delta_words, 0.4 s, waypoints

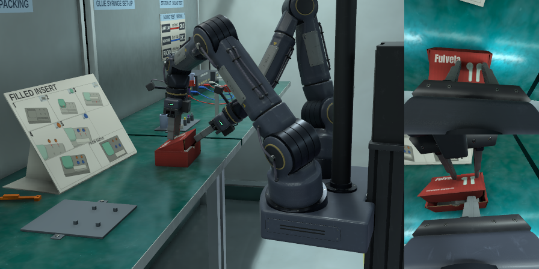R -23 407 1661, -79 58 20, 25 0 97, 0. L -103 394 1668, -12 99 3, 25 0 97, 50. Base. Camera 1321, -1 23 97, 100 3 0

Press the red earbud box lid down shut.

R right 25 tipaway 0 L right 2 down 8 tipaway 0 open 1 B500500500
